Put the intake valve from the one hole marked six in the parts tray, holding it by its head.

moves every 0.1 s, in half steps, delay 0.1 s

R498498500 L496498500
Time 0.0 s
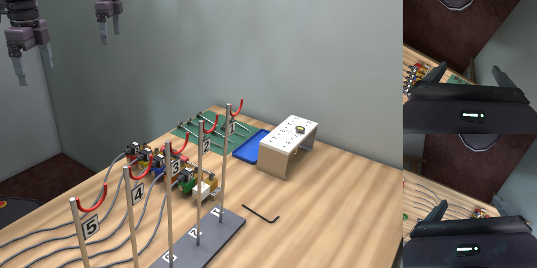C531 R395587464500600500512500599110e324514432 L423588553500600500512500599110e352519584

B502500500
L498500500 B506500498
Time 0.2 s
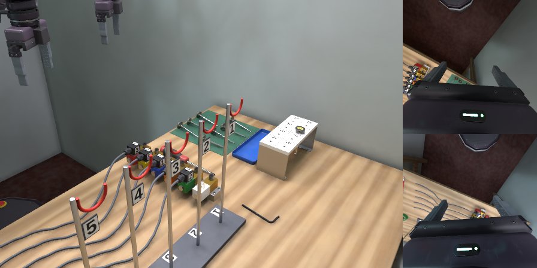C531 R395587464500600500512500599110e324514432 L423588553500600500512500599110e352519584

B512499496
B518498495
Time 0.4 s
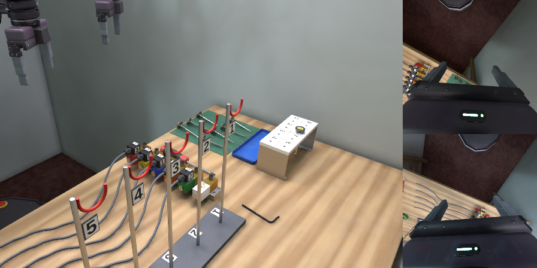C531 R396587463500600500512500599110e325514432 L424587552500600500513500599110e354519583

B523498494
B529498492
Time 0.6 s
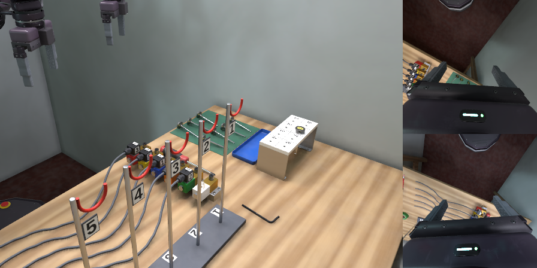C531 R400587461500600500513500599110e328514431 L429588550500600500514500599110e358519582

B534497490
B537496489
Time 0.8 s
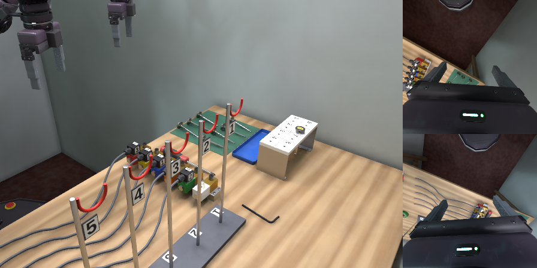C531 R406587458500600500514500599110e333514429 L436588546500600500515500599110e365519580

B540496489
B544496488
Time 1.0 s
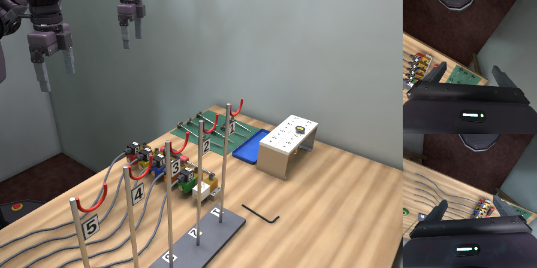C531 R414587454500600500516500599110e340514427 L445588542500600500517500599110e374519576

B547496487
R498500500 B548495486
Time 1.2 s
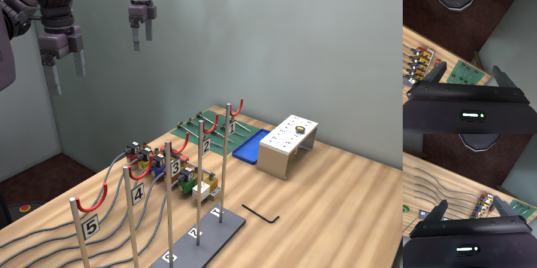C531 R422587449500600500518500598110e348514423 L455588536500600500519500598110e385519573

B549495486
B550495486
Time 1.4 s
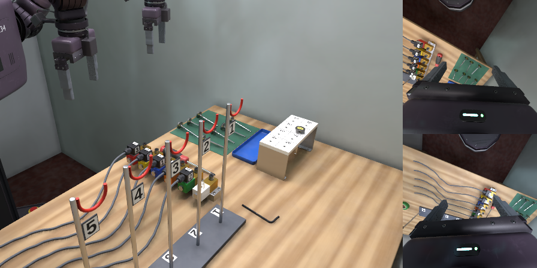C531 R432588444499600500520500598110e356514420 L467588530500600500521500598110e396519568

B549496486
B548496486
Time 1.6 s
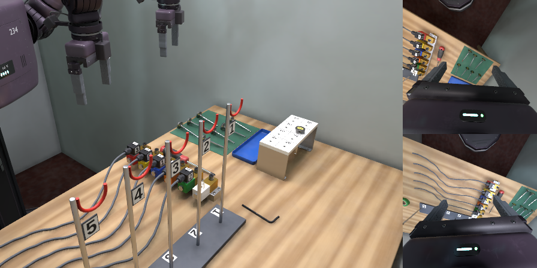C531 R441587438500600500522500597110e365514415 L478588523500600500523500597110e408519563

B546496487
B544496488
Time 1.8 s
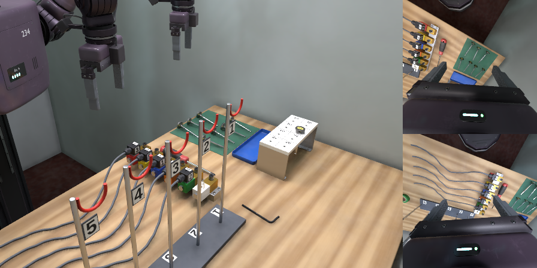C531 R450587432500600500524500597110e373514411 L489588517500600500525500597110e420519558

B540496489
B536496490
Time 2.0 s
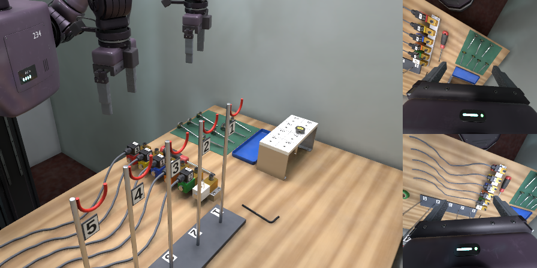C531 R457587427500600500526500596110e381514407 L498588511500600500527500596110e430519553

B532497491
B528498492
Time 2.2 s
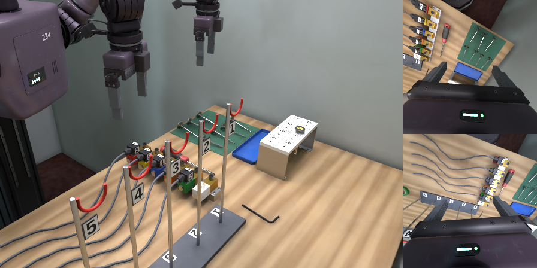C531 R464587423500600500528500596110e387514404 L505588506500600500528500596110e439519549

B523498493
B517498495
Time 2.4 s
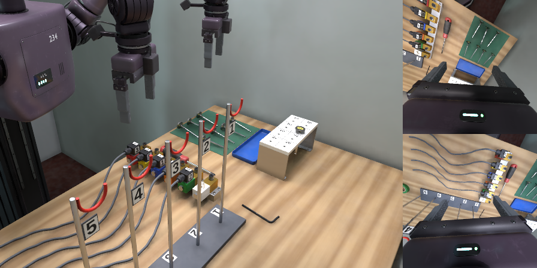C531 R468587419500600500529500596110e392514401 L511588502500600500529500596110e446519546

L496498502 B511499497
hold
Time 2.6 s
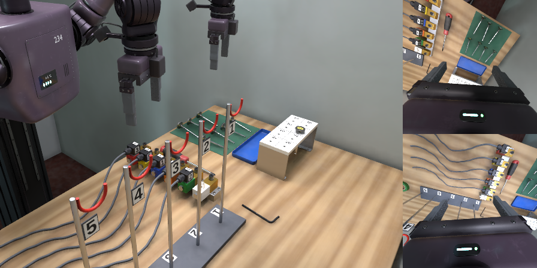C531 R471588417499600500529500596110e395514399 L514588500500600500530500595110e450519544

hold
hold
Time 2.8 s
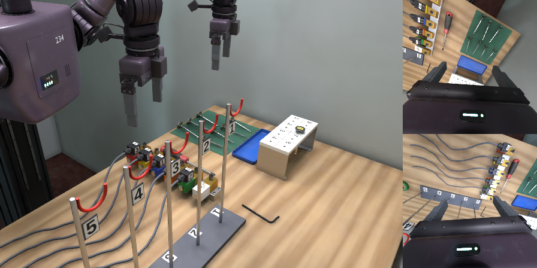C531 R471588417500600500530500596110e396514399 L515588499500600500530500595110e451519543

hold
hold
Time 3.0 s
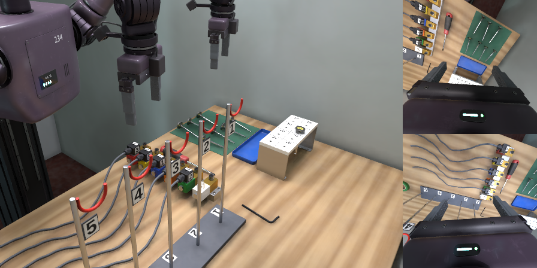C531 R471587417500600500530500596110e395514399 L514587500500600500530500595110e451519543

hold
hold
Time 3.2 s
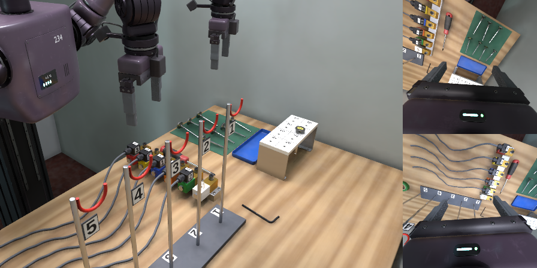C531 R471587417500600500530500596110e396514399 L515588500500600500530500595110e451519543

hold
R496498502 L512510497497502494500
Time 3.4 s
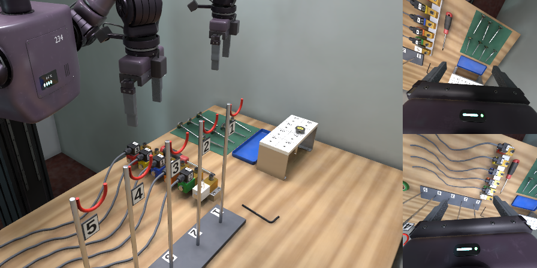C531 R471588417499600500530500596110e396514399 L515588499500600500530500595110e451519543

L533524493493506487500e513514515
L553538491490510481500
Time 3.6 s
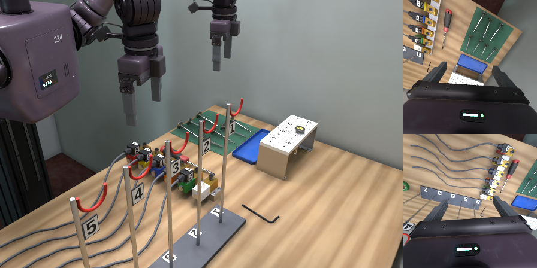C531 R471587417500600500530500596110e396514399 L517589499503600498531501595110e452520544

L568546486486512475460
L574550482484512473460e542556542
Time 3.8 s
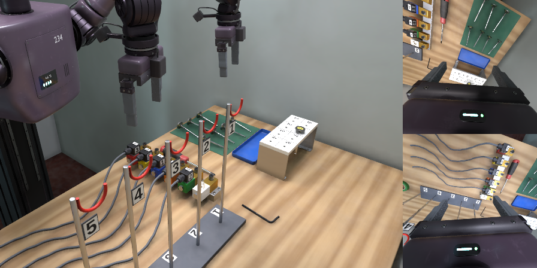C531 R471588417500600500530500596110e396514399 L524594497511599494536502593110e453522547

L574550482485512471460e548570542
L576550485485512469500e543572538
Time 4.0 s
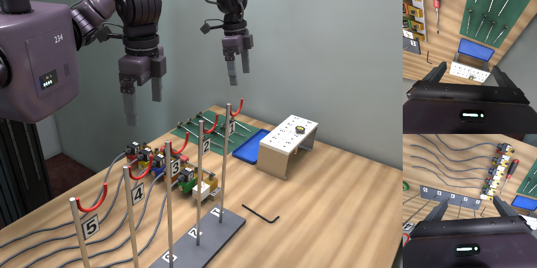C531 R471587417500600500530500596110e396514399 L532600495520597487540503591110e458527551

L576548483485514469460e534564529
L574548482485514471471
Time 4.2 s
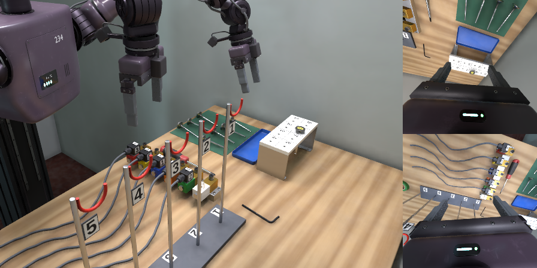C531 R471588417500600500530500596110e396514399 L541606494530593481545504589082e462535556

L574548482485512471500
L574546482485512471500
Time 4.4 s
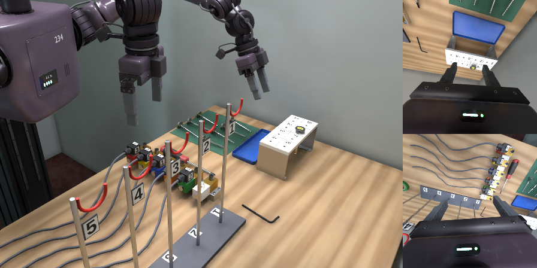C531 R471587417500600500530500596110e396514399 L550611492539588474550503587060e465541559

L572544482485512471500
L564540486486512473500
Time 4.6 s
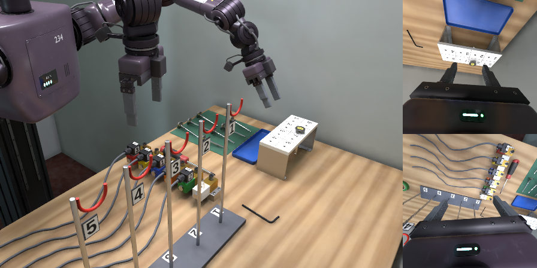C531 R471587417500600500530500596110e396514399 L558616490547582467554503584060e467546560

L551532489488510477500e514538495
L535522491491506483500
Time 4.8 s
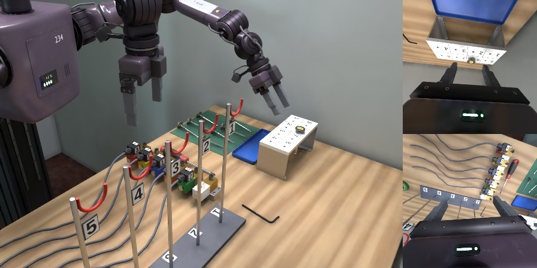C531 R471588417500600500530500596110e396514399 L565621488553576461558501582060e469552561

L521512494495504490500
L508504497
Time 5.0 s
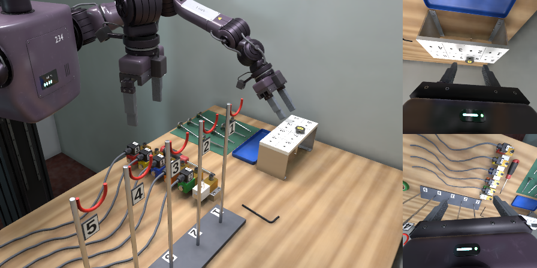C531 R471587417500600500530500596110e396514399 L569624487556572458559501580060e470554560

L500500498
L498498498500500498500
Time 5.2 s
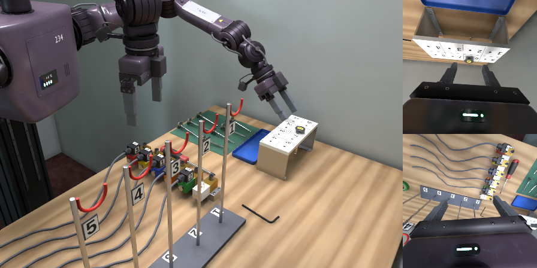C531 R471587417500600500530500596110e396514399 L570624487556571458560500580060e470556560

L498498500
hold
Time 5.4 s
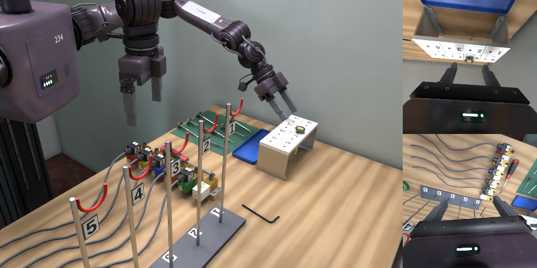C531 R471587417500600500530500596110e396514399 L570624487557571458560500580060e470556560

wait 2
L496496500
L494496499
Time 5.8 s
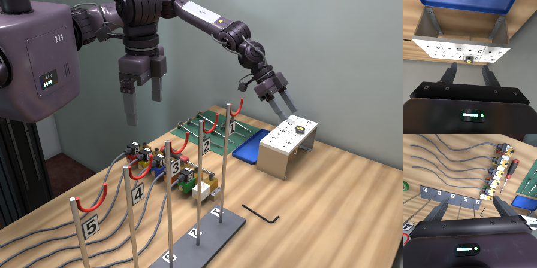C531 R471587417500600500530500596110e396514399 L570624487557571458560500580060e470556560

hold
hold
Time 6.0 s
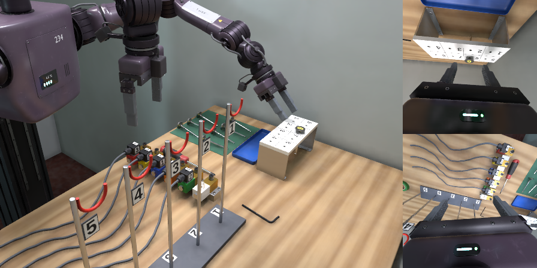C531 R471587417500600500530500596110e396514399 L569624487557571458560500580060e470556560

hold
L505504492495500493488
L511512487489502487500
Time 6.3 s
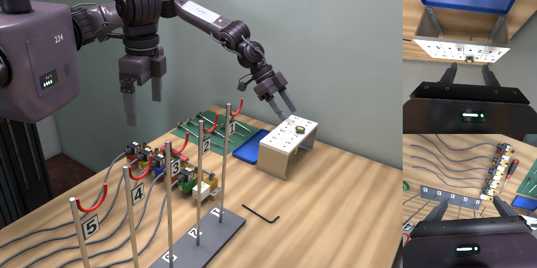C531 R471587417500600500530500596110e396514399 L569624487557571458560500580060e470556561

L518518482486502481500
L522520480484500476500
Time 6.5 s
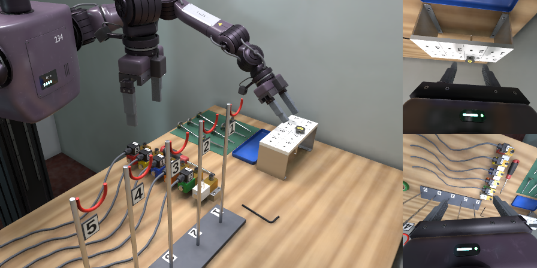C531 R471587417500600500530500596110e396514399 L571625485560566455560500580060e470558561

L520522482484500478500
L518518483487500485500
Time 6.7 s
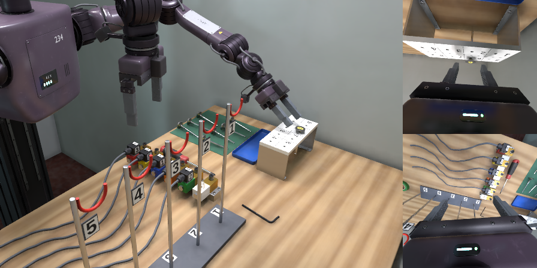C531 R471587417500600500530500596110e396514399 L574628483565558451560500580048e471563562

L514512483493500491500
L511508485
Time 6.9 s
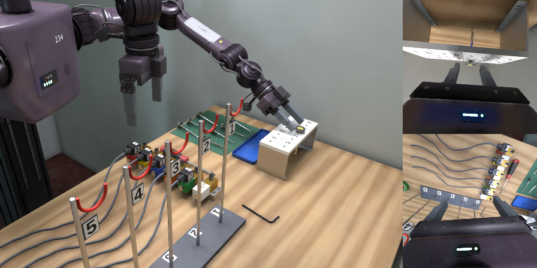C531 R471587417500600500530500596110e396514399 L576630481568552448560500580048e472567561

L505504492
L498500498
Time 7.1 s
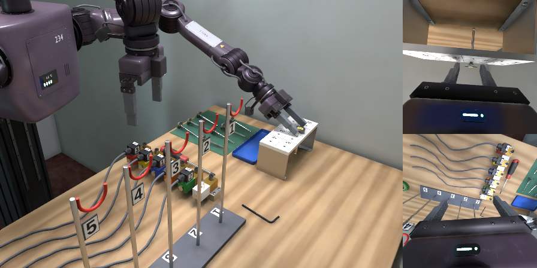C531 R471587417500600500530500596110e396514399 L578631480569550448561500580048e473569559

hold
L498498502500500500460
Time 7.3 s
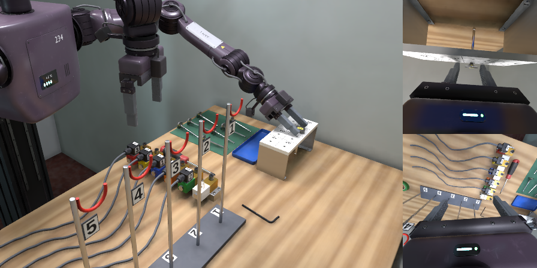C531 R471588417500600500530500596110e396514399 L578632479569550448561500580048e473569559

L498498500500500500460
L496498500500500500460
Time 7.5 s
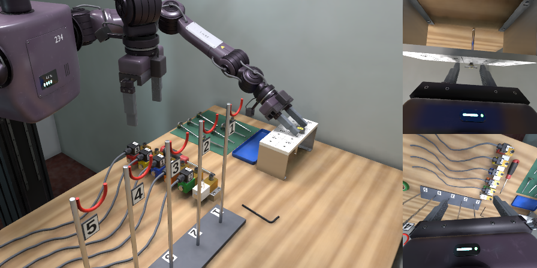C531 R471587417500600500530500596110e396514399 L578632480569550448561500580048e473569559

hold
L498496500500500498464
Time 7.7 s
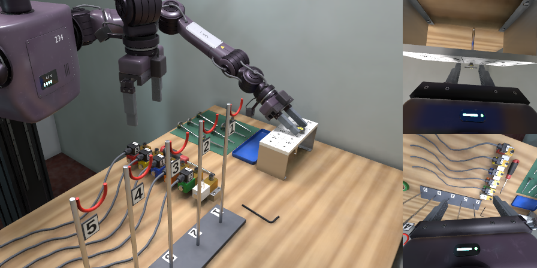C531 R471587417500600500530500596110e396514399 L578632480569550447561500580043e473569559

hold
hold
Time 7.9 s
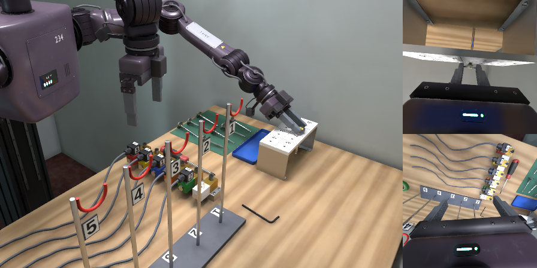C531 R471587417500600500530500596110e396514399 L578632480569550448560500580029e473569559

hold
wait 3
L496476498
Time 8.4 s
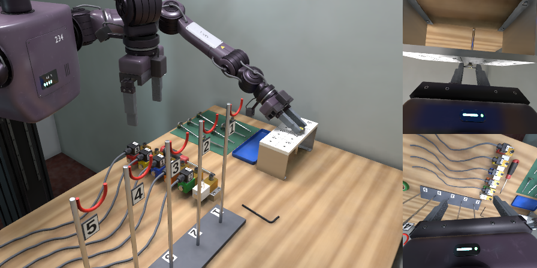C531 R471587417500600500530500596110e396514399 L578632480569550448560500580029e473569559

L496452498e498474496
L496420496
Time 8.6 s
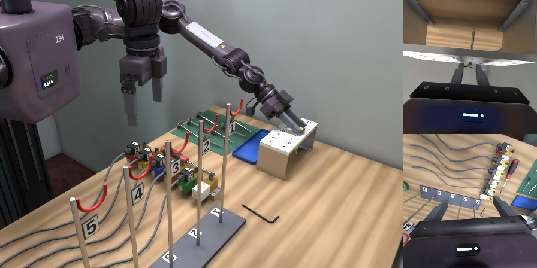C531 R472588417499600500530500596110e396514399 L578630480569551448561500580029e473569559

L494418499
L496420500
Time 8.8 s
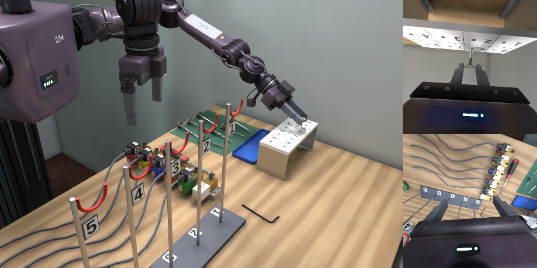C531 R471587417500600500530500596110e396514399 L578621480569550448561500580029e472564560

L498426500
L492438501508508501500e495466491
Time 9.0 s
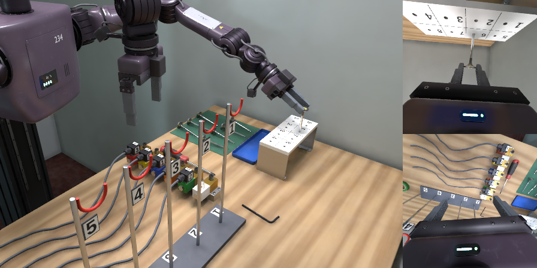C531 R471587417500600500530500596110e396514399 L578612479569550447561500579029e471560561

L484456501518516500500
L478474500524520500500
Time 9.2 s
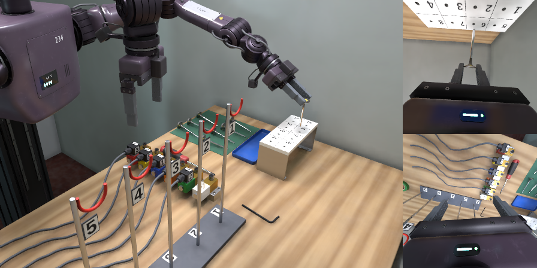C531 R471588417499600500530500596110e396514399 L577607480567552447564496577029e470557562

L476490500526522500500
L476500502526524498500e503492484
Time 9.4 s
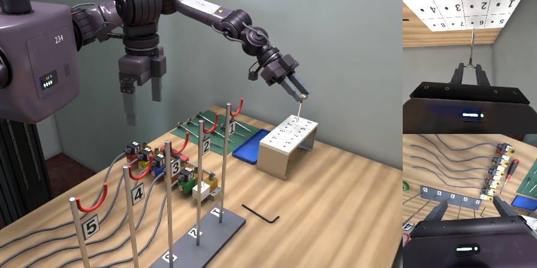C531 R471587417500600500530500596110e396514399 L574605480562557447570489571029e469553561

L476504502528526499500e504494482
L476506504528526500500e504494478
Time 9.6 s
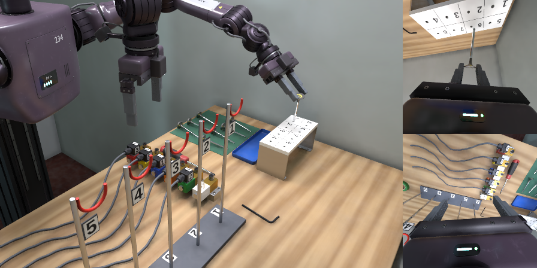C531 R471587417500600500530500596110e396514399 L572605480558562447576482562029e469551560

L474504502526524500500e504492476
L474504502526524498500e504490472
